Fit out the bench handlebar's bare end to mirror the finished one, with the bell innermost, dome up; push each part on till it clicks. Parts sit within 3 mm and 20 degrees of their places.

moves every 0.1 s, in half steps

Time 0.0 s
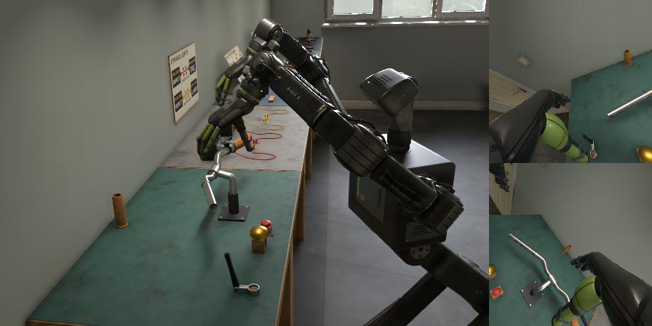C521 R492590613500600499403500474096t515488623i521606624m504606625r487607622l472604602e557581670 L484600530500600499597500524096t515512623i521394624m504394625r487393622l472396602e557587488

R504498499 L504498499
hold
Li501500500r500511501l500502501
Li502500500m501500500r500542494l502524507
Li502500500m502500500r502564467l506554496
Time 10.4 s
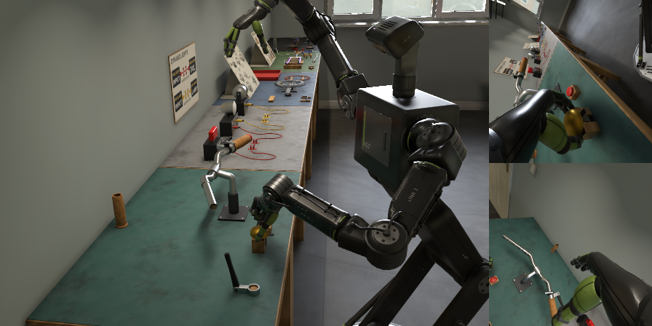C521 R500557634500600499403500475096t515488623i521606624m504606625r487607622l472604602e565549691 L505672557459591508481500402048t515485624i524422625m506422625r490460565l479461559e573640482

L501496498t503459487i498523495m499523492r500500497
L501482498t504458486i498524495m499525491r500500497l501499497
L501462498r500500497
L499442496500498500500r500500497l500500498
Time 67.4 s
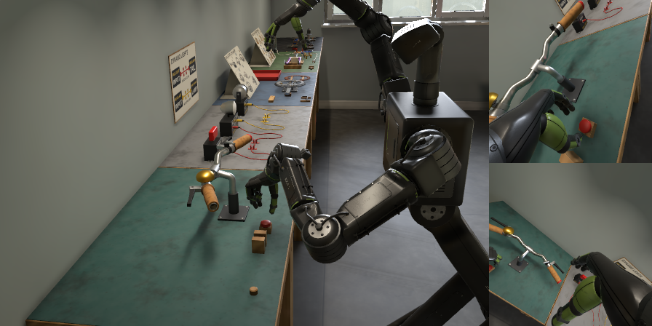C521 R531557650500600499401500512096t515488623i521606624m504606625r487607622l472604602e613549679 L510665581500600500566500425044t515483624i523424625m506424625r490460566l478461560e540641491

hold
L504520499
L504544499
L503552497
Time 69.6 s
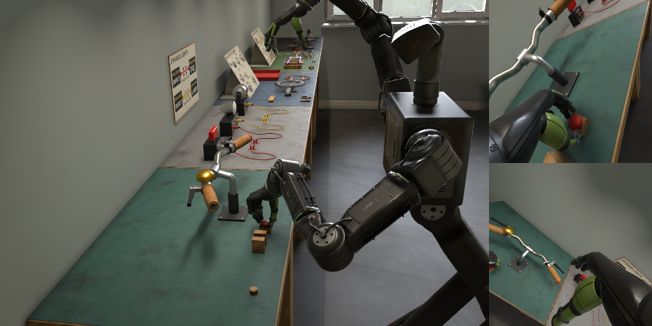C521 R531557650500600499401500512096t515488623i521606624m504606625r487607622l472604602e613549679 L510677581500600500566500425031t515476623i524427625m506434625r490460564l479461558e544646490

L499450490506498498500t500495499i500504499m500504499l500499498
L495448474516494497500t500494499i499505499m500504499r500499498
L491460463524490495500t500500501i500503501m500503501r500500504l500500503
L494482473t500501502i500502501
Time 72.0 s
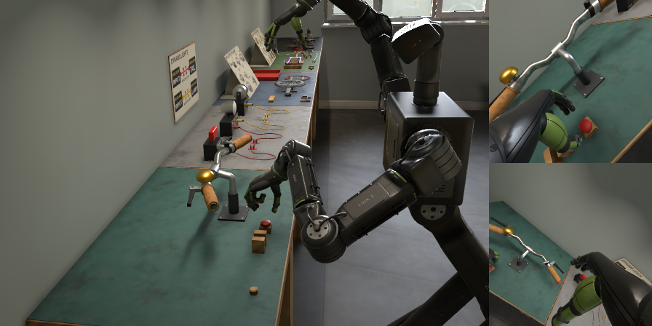C521 R531557650500600499401500512096t515488623i521606624m504606625r487607622l472604602e613549679 L510665580500600503592501461044t515483624i524424626m507423626r490460566l479461559e541644496

L504494507494478500500
L504494507494480502500
hold
hold
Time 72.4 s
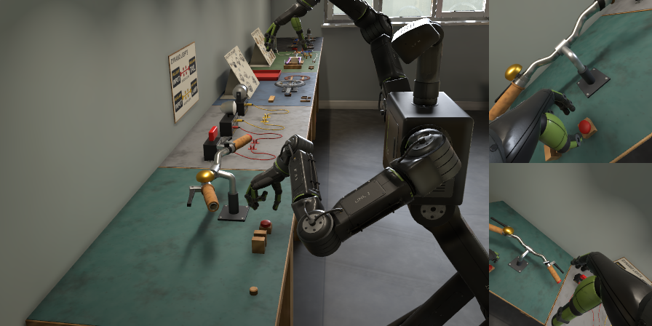C521 R531557650500600499401500512096t515488623i521606624m504606625r487607622l472604602e613549679 L510664581499600500596501472044t515483624i524424626m507423626r490460566l479461559e539644503

hold
L501522498500500500500
L501546498
L501554496
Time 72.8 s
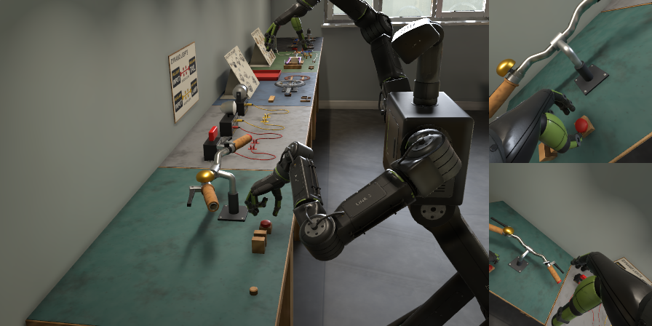C521 R531557650500600499401500512096t515488623i521606624m504606625r487607622l472604602e613549679 L510671581500600499596500471044t515483624i524424626m507423626r490460566l479461559e541646502

L501546498
L501536498
L501526498
L501514498
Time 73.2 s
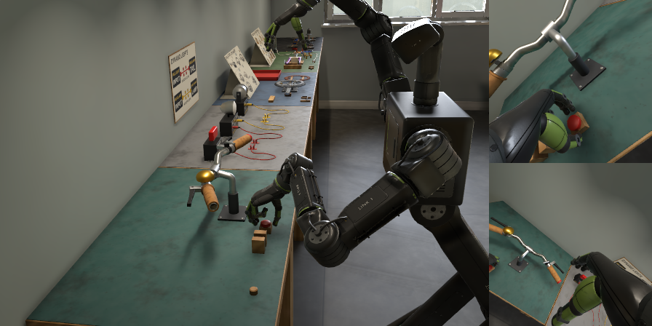C521 R531557650500600499401500512096t515488623i521606624m504606625r487607622l472604602e613549679 L510678581500600500596500471044t515483624i524424626m507423626r490460566l479461559e544650500

hold
hold
Lt500494500i500506500m500506500
hold
Li500506500m500506500
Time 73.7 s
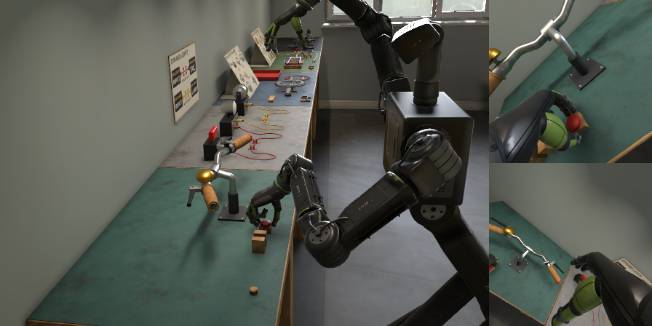C521 R531557650500600499401500512096t515488623i521606624m504606625r487607622l472604602e613549679 L510678581499600500596500471034t515478624i524429626m507428626r490460566l479461559e544650500

Lt500496500i500507500m500506500
Lt500496500i500502500m500506500
Lt500501500m500506500
Lt500496499i499506499m500502499
Lt500492498i499508498m500503498r500500498l500500499
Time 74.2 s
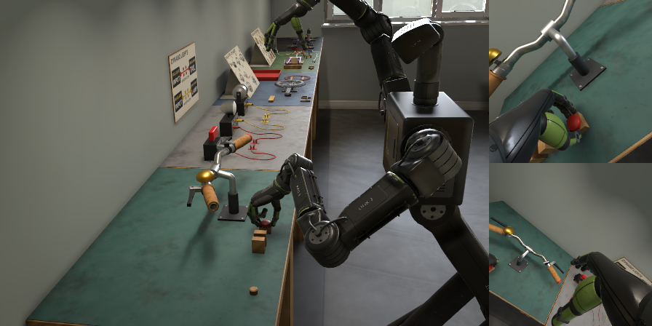C521 R531557650500600499401500512096t515488623i521606624m504606625r487607622l472604602e613549679 L510678581499600500596501472030t515477624i524431626m507433626r490460566l479461559e544650500

L503496497m499504498r500500497l500500498
L503484497
L501472498t500494499m500504499r500500498l500499498e488484503
L500456494504498499500t501493499r500499498l500499498e485478500
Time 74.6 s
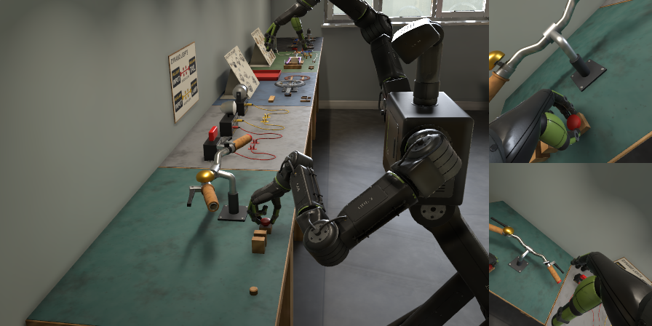C521 R531557650500600499401500512096t515488623i521606624m504606625r487607622l472604602e613549679 L510676581499600500596501471025t515474624i524435625m506434625r490460564l478461558e543648500

L498450486509494495500t501491498i499505499m500504498r500499498
L491454469519488493500t501489498i499506499m500505498r500499498l501500498
L486462452528482488500
L485468440537478485500t501487497i499507498m500506498r500500498
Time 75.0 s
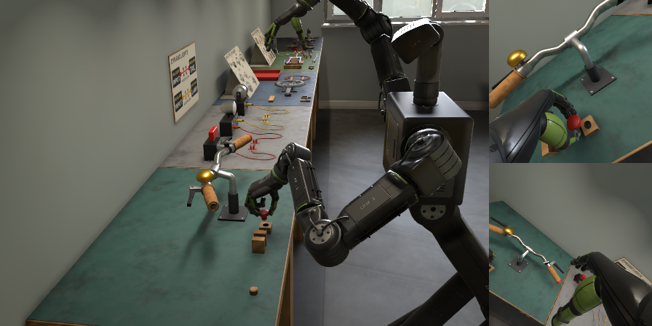C521 R531557650500600499401500512096t515488623i521606624m504606625r487607622l472604602e613549679 L509666576504599513598498480024t515474624i524435625m506435625r490459561l479460555e543647494

L483472434543476483500t501486496i499508498m499507498l500499499
L480474431545474483500t501484496m499508498r500499498l500499499
L480474431544474481500
L481474433544474481500t501482495i499509498m500508497r500499498l500500499
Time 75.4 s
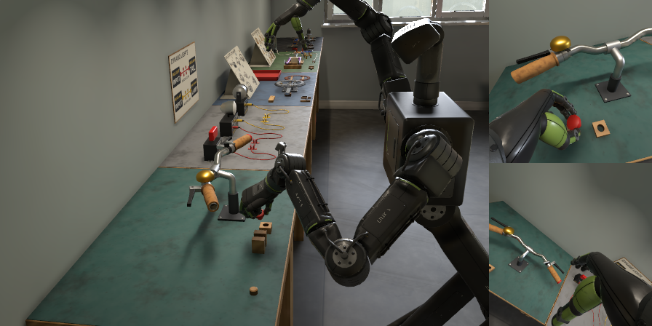C521 R531557649500600499401500512096t515488623i521606624m504606625r487607622l472604602e613549679 L504660563512589545599489496023t515473624i524435625m506435625r490458559l479459554e553650479

L483476434545472483500
L483476434543472483500t501480494i499511497m500510496l500500498
L483476434543474483500e554502449
L483476434545474483500t502478493i498511496r499499498l500499499
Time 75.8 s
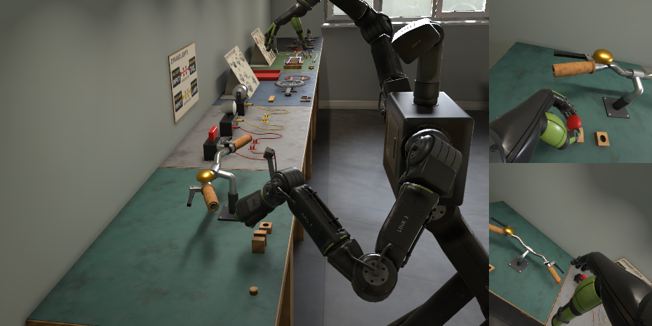C521 R531557649500600499401500512096t515488623i521606624m504606625r487607622l472604602e613549679 L500654550510568573596474510023t515473624i524436626m506435625r490458558l478459552e565652467

L485478434545474483500
L486478435543474481500
L484478438543474481500
L481478441545474483500
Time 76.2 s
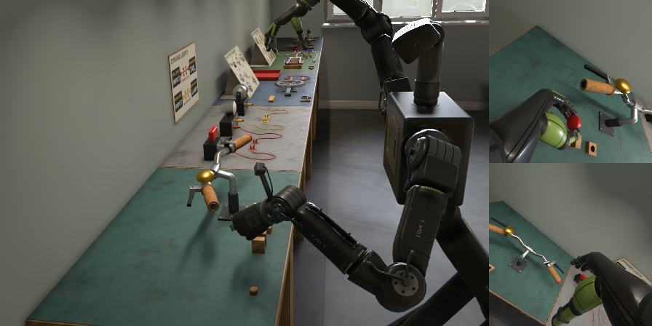C521 R531557649500600499401500512096t515488623i521606624m504606625r487607622l472604602e613549679 L497649538502543590590459517023t514473624i524436625m506435625r489457556l478458552e576653460

L478480444545474483500
L467484458539476485500
L454490472533480486500
L443494489528484488500
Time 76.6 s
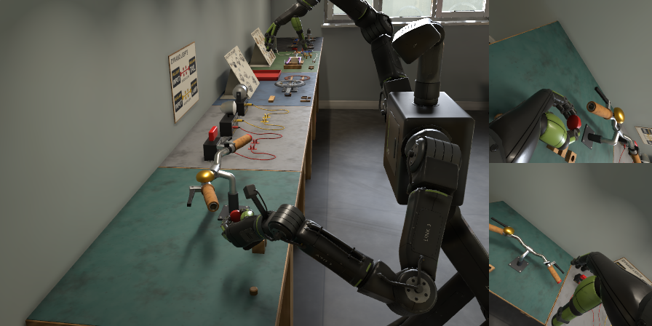C521 R532557649500600499401500512096t515488623i521606624m504606625r487607622l472604602e613549679 L489645528488514598580443518023t514473624i524436625m506435625r489457556l478458552e580657461

L437498504523486491500
L451500518515490494500
L474500524508494498500
L492498521
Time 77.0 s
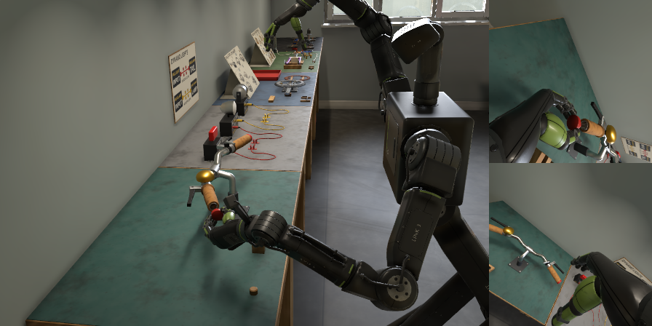C521 R531557649500600499401500512096t515488623i521606624m504606625r487607622l472604602e613549679 L477644530480500598575436515023t514473624i524436625m506435625r489457556l478458552e573659468

L498498513
L502496506
hold
R502498499
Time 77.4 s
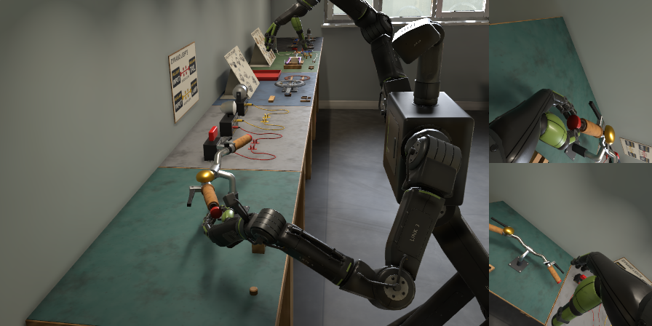C521 R531557649500600499401500512096t515488623i521606624m504606625r487607622l472604602e613549679 L476644532480500598575436515023t514473624i524436625m506435625r489457556l478458552e572660469

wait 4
L502498501
hold
hold
Lt504478493m500511495l500500499
hold
L501496504498498499500
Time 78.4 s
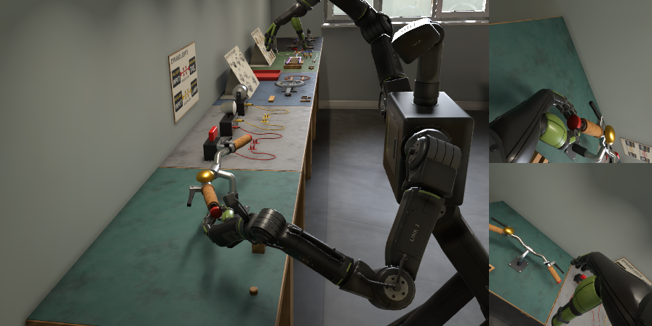C521 R531557649500600499401500512096t515488623i521606624m504606625r487607622l472604602e613549679 L476644532480500598575436516023t516473624i524436625m506436625r489457556l478458551e572660469

L498496513496494499500
L497494520496494499500
L499496519
L499498517
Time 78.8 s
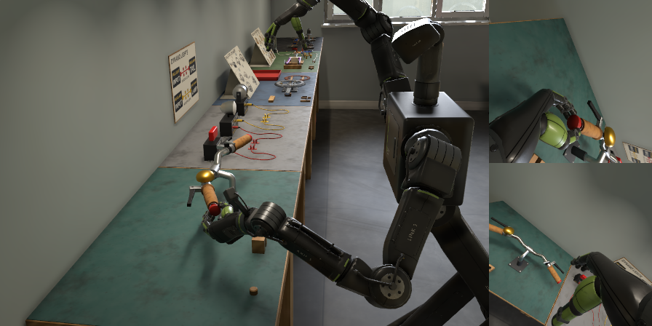C521 R531557649500600499401500512096t515488623i521606624m504606625r487607622l472604602e613549679 L476644535477503597574436519023t516473624i524436625m506436625r489457556l478458551e571660470

L498498515
L499496511
hold
Lt501478493m500510496
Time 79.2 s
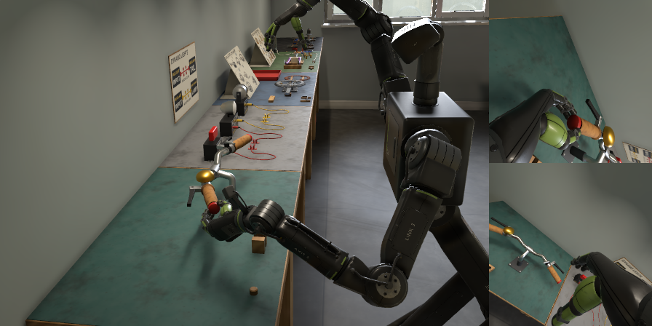C521 R531557649500600499401500512096t515488623i521606624m504606625r487607622l472604602e613549679 L475644538477503597574436519023t516473624i524436625m506436625r489457556l478458551e570660472

hold
hold
L501498510t503469488i498516495m499514494
L499498519t503467486m499516493
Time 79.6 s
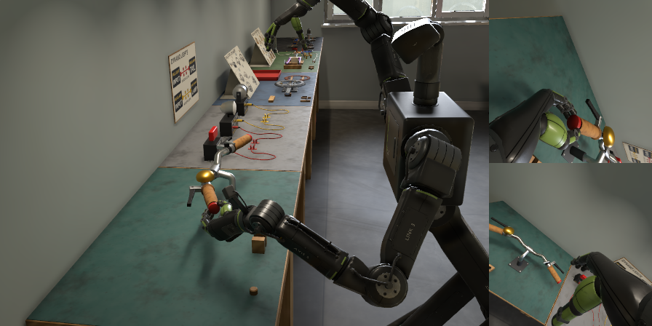C521 R531557649500600499401500512096t515488623i521606624m504606625r487607622l472604602e613549679 L475644538477503597574436520023t515473624i524436625m507435625r489457556l478458551e569660472

L496498524t503466486i497518494m499517493
L497498526t504466486
L495496535
L495496541
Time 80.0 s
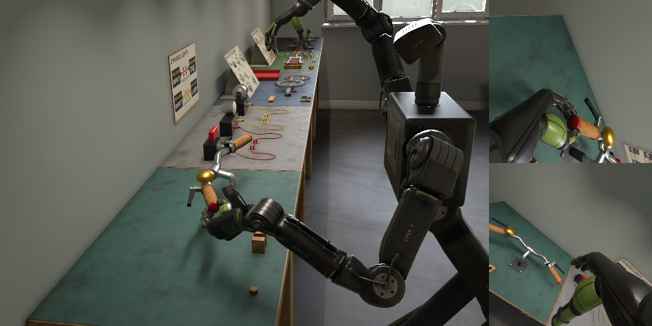C521 R532556648500600500401500512096t515488623i521606624m504606625r487607622l472604602e613549679 L474644540476503597574436520022t515474624i524437625m506437623r489457556l478458551e568660474

hold
L497496538
hold
hold
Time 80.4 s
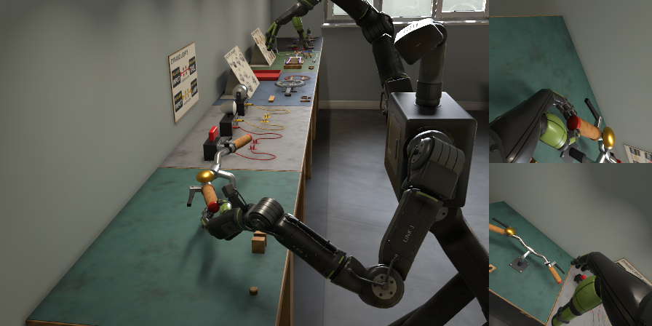C521 R532556648500600500401500512096t515488623i521606624m504606625r487607622l472604602e613549679 L474644540475503597574436521022t514474624i524438625m506437623r489457556l478458551e568660474

L499496525
L502496514
L504496501
L506496492
